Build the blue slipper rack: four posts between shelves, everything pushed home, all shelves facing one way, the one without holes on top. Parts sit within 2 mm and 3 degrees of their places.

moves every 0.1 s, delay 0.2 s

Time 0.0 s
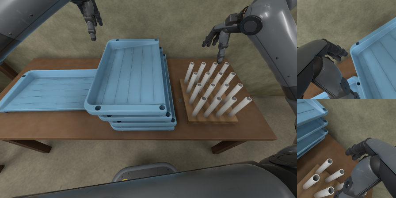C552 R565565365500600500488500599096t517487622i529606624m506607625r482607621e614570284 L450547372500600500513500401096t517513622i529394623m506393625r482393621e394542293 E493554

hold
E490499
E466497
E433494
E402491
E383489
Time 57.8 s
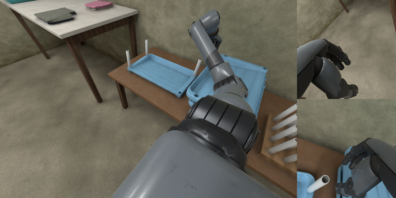C548 R595588427500600501588499548042t517518623i526576625m506576624r487540566e577576331 L350572291500600500565500424045t517484623i526422624m506422624r485421621e386554189 E450550

R540489463500507500500
R540490462499507500500e516505478
R541491461499507500500e516503478
R541493461499507499500e514504477
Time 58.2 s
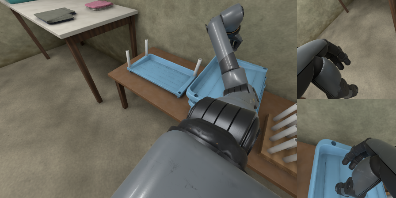C548 R612583411499600500592501538042t517518623i526576625m506576624r487540566e584579322 L350572291500600500565500424045t517484623i526422624m506422624r485421621e386554189 E450550

R541494462500507499500e513504478
R541495462500506500500e512503478
R541496461499506500500e511502479
R540496462499506499500e510501479
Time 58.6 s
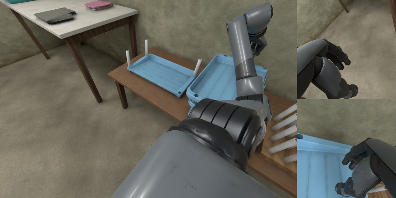C548 R630580394499600500596501529042t517518623i526576625m506576624r487540566e590580312 L350571291500600500565500424045t517484623i526422624m506422624r485421621e386554189 E450550

R540497462500506499500e509501479
R540498461500505500500e508500479
R540499460500505500500e508499479
R539500460500505499500e508499479
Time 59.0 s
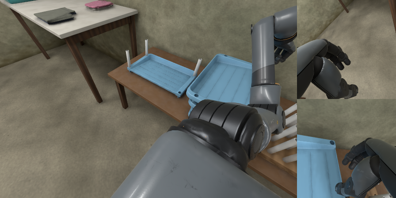C548 R648579378499600500598501521042t517518623i526576625m506576624r487540566e594581303 L350571291500600500565500424045t517484623i526422624m506422624r485421621e386554189 E450550

R538501459499504499500e507499478
R536502458499503500500e506499478
R535503457500502500500e506499478
R535505457500502499500
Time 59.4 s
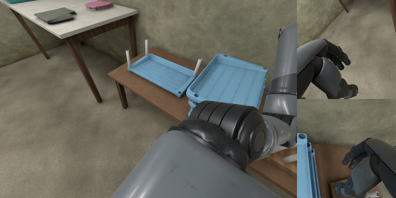C548 R664579360499600500599501515042t517518623i526576625m506576624r487540566e597580294 L350572291500600500565500424045t517484623i526422624m506422624r485421621e386554189 E450550

R535506456500503499500
R535508457500503500500
R534512458500503500500
R530520463500503499500
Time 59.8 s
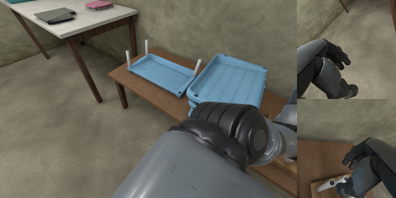C548 R679582341499600500599501512042t517518623i526576625m506576624r487540566e599580285 L350571291500600500565500424045t517484623i526422624m506422624r485421621e386554189 E450550

R525528469
R515534482500501500500
R505534493500501500500
R500522499
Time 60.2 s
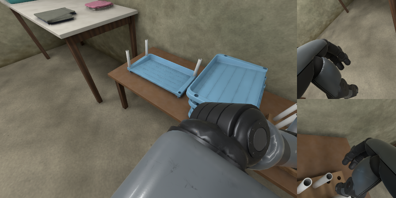C548 R690593328499600500600501509042t517518623i526576625m506576624r487540566e598582279 L350571291500600500565500424045t517484623i526422624m506422624r485421621e385554189 E450550

hold
hold
hold
R502508506
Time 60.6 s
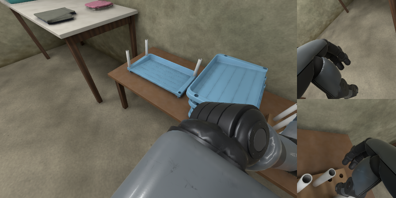C548 R690598328500600500600500509042t517518623i526576625m506576624r487540566e596584279 L350571291500600500565500424045t517484623i526422624m506422624r485421621e386554189 E450550

R504516511
R504523511
R503525508
R502526504
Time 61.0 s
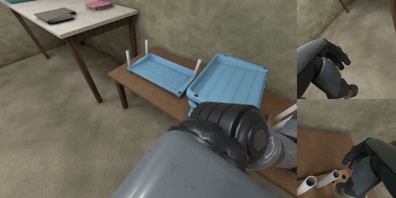C548 R691604331500600500600500509042t517518623i526576625m506576624r487540566e596585281 L350571291500600500565500424045t517484623i526422624m506422624r485421621e386554189 E450550

R500526501t500503500i500497500m500498500
R500526499t500509500i499491500m500492500
R500522500t500512500i499488500m500489500
R500512500t500511500i499488500m500489500
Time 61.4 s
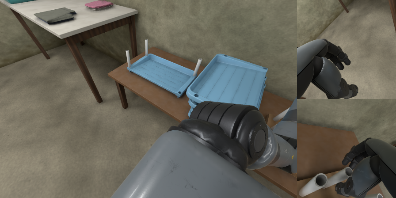C548 R692616332500600500600500509036t517521624i526572625m506573624r487540566e594588282 L350571291500600500565500424045t517484623i526422624m506422624r485421621e386554189 E450550

Rt500505500i499494500m500496500
Rt500502500i500497500m500496500
Rt501508498i500494498m500496499
Rt503524491i499487495m500489495r500500498
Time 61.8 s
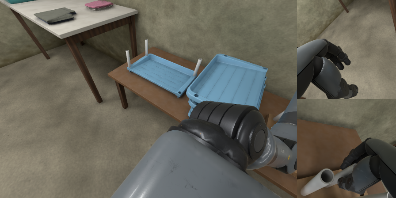C548 R692619332500600500600500509018t517529624i525562625m506564624r487540566e593589282 L350571291500600500565500424045t517484623i526422624m506422624r485421621e386554189 E450550

R500500500t504531486i499484493m500486493r500500497
Rt503527489i499486495m500488495
Ri499484494m500487494r500500497
Rr500500497
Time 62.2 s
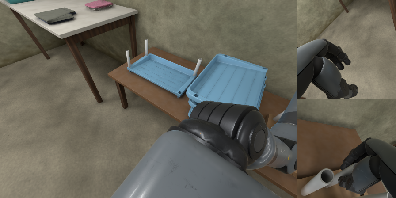C548 R692619332500600500600500509012t517533623i525561624m506562624r487540564e593589282 L350571291500600500565500424045t517484623i526422624m506422624r485421621e386554189 E450550

R500498500t503524491i499485495m500488495
R500489500t503522492i499487496r500500497
R500477500t503526489i499485494m500487494
R500464500t506538480i498478490m500481490r500501498
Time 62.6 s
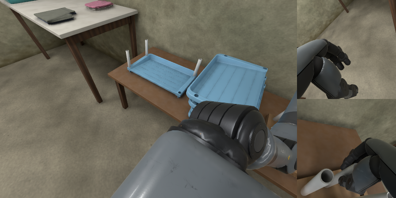C548 R692617332500600500600500509013t517532623i525561625m506562624r487540560e594589282 L350571291500600500565500424045t517484623i526422624m506422624r485421621e385554189 E450550

R500454500t506541477i498476489m500479489r500501498
R500448500t507543476i498475489m500477489
R500445500i498474488m500477488r500501498
R500443500t508543475m500476487
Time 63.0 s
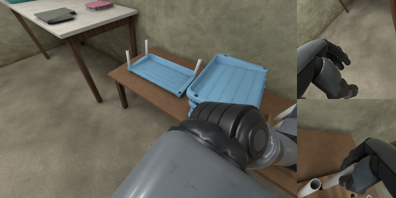C548 R692599332500600500600500509012t516533622i525560625m506563624r487541558e597582282 L350571291500600500565500424045t517484623i526422624m506422624r485421621e386554189 E450550

R499443501t509545474r500501499
R492447505500498500500t510545472i498474487m500475486r500501500
R483452510499495500500t510546472i498473487
R470468518499492500500t510547471m500474486e502494500
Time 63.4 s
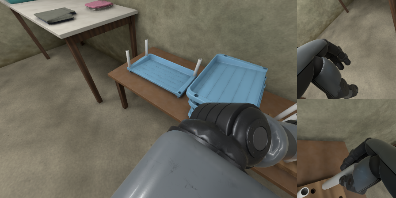C548 R690575333500600500600500510011t515533623i525559625m506562624r486542556e602571285 L350571291500600500565500424045t517484623i526422624m506422624r485421621e385554189 E450550

R458483525500489500500i498472486m500474485e496510499
R453493528500488500500
R452495529500488501500
R451496529500488501500
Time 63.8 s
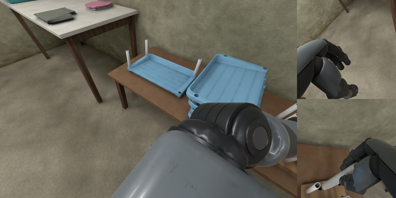C548 R674565343501600500597499524011t515533623i525559625m506562624r486543557e602573285 L350571291500600500565500424045t517484623i526422624m506422624r485421621e386554189 E450550

R451496529500488501500
R452496530500488501500
R452496530500489501500
R451497530500489501500e495506513
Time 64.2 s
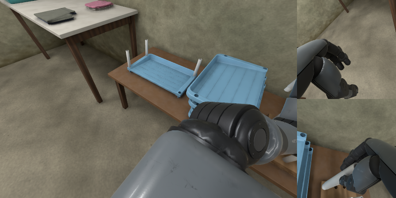C548 R653563355501600500591500541011t515533623i525559625m506562624r486543557e599578290 L350571291500600500565500424045t517484623i526422624m506422624r485421621e386554189 E450550

R451497530500489501500e495504514
R452496529500489501500t511547470e498498510
R452496529501490501500e505489501
R452498529500490501500e507485501
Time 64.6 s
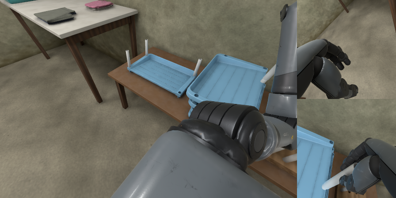C548 R632561368500600500583500555011t515533623i525559625m506562624r486543557e597580295 L350571291500600500565500424045t517484623i526422624m506422624r485421621e386554189 E450550

R452498529500490501500e506484505
R452498530500490501500e504485509
R452499529500490501500e500489516
R451498529501490500500e497491520
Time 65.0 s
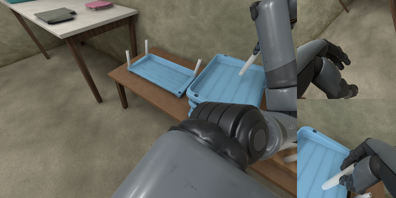C548 R611560380500600499574500567011t516533622i525560625m506562624r486543557e600573297 L350571291500600500565500424045t517484623i526422624m506422624r485421621e386554189 E450550

R452498529501490500500e500483517
R452499529500490501500e499482518
R452499528500491501500e495484523
R451499529501491501500e492486526
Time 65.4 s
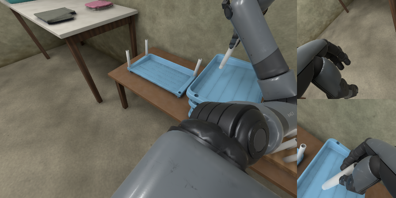C548 R590560393500600499564500577011t516533622i525560625m506562624r486543557e599566305 L350571291500600500565500424045t517484623i526422624m506422624r485421621e386554189 E450550

R452501525501493501500e491486525
R457505507500501500500e494491515
R463511488500509500500e501489502
R471525478501515500500e505495493
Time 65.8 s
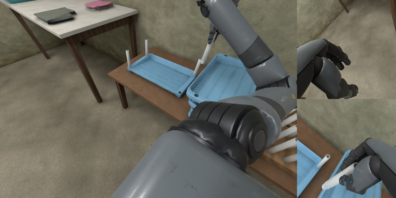C548 R570561402500600499558501581011t516533622i525560625m506562624r486543557e596561315 L350571291500600500565500424045t517484623i526422624m506422624r485421621e386554188 E450550

R478538477500517501500e503504493
R485548482500516501500t512547471e502509492
R489553487500515500500e502508493
R493555491499512500500e501506495
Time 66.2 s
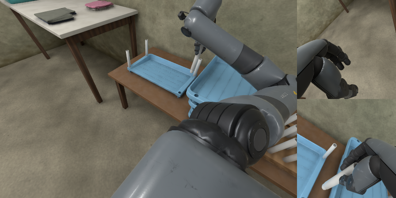C548 R560576393500600500575500566011t516533623i525560625m506562624r486543557e597561312 L350572291500600500565500424045t517484623i526422624m506422624r485421621e386554189 E450550

R496554495499509501500e501506495
R498548498500506501500
R499539499
R500521499
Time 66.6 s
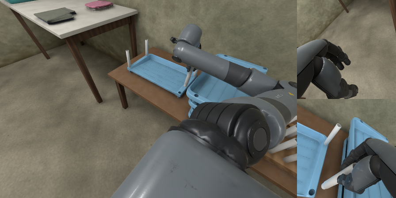C548 R558599390500600500584500554011t520533623i525560625m506561624r486543557e598564310 L350571291500600500565500424045t517484623i526422624m506422624r485421621e386554189 E450550

R500506499t506547470
hold
R500500500
R499500500
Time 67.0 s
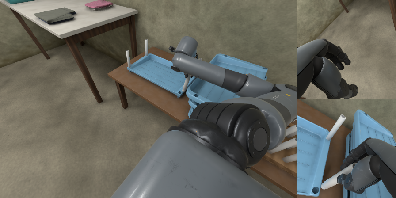C548 R558604390500600500584500554011t520533623i525560625m506561624r486543557e598565309 L350571291500600500565500424045t517484623i526422624m506422624r485421621e386554189 E450550

R493502500t505547471
R486504501501500499500
R485506501
R488507500501500499500
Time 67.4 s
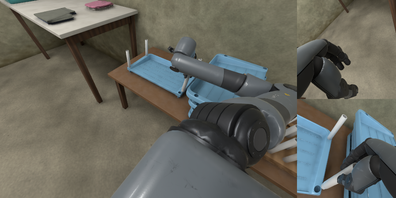C548 R555605390500600501584499554011t519533623i525560625m506561624r486543557e597565311 L350571291500600500565500424045t517484623i526422624m506422624r485421621e385554189 E450550

R494507500
R500507500
R502506499
R502506499e501497499
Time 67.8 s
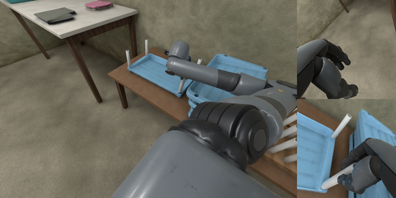C548 R552608391502600501584498554011t519533623i525560625m506561624r486543557e596565313 L350571291500600500565500424045t517484623i526422624m506422624r485421621e386554189 E450550

R501506500
R501506500t505547471
R500504500
hold
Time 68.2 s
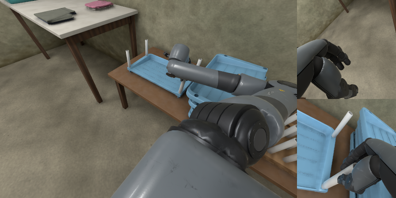C548 R552611390501600501584498554011t519533623i525560625m506561624r486543557e596564312 L350571291500600500565500424045t517484623i526422624m506422624r485421621e386554189 E450550

hold
hold
R500502499t503526489i499485494m500486493
R500504499t501500500i500500501m500499500
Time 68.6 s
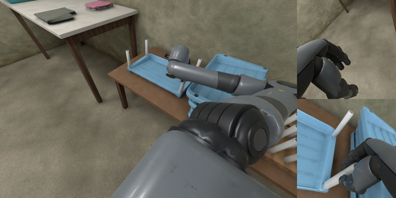C548 R552611390501600501584498554011t516533623i525560625m506562624r486543557e596564312 L350571291500600500565500424045t517484623i526422624m506422624r485421621e386554189 E450550

R500505500t501499500i500501500m500501500
R500505500t501499500i500502500m500501500
R500508500501500498500t500500499i500502499m500502499
R500512499503500495500t500499500i500502500m500502500
